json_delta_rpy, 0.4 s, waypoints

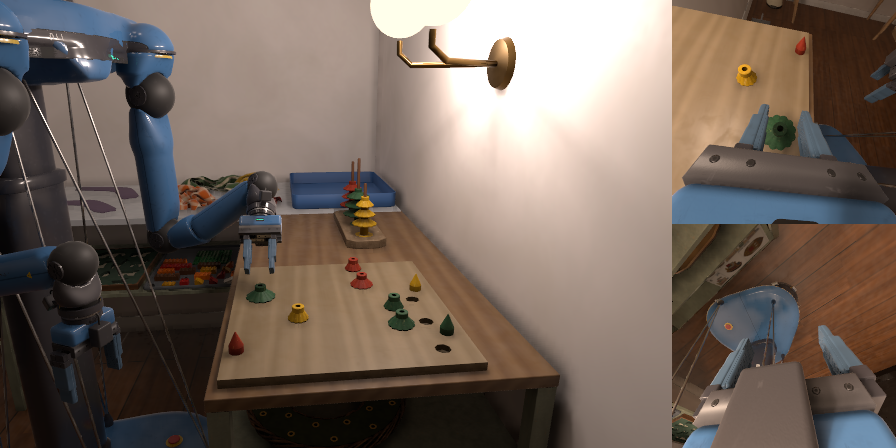R 202 -227 764, 0 0 -100, -8 -100 0, 94. L 416 53 891, 23 -73 -65, -95 -30 0, 42. Base. Camera 794 -829 1276, -22 93 -29, 97 23 1

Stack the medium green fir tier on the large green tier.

{"right": {"position": {"x": 0.2, "y": 0.0, "z": -0.1}}, "left": {"position": {"x": 0.1, "y": -0.7, "z": -30.0}}, "base": {"forward": 0.0, "left": -0.2, "turn_left": 0.0}}
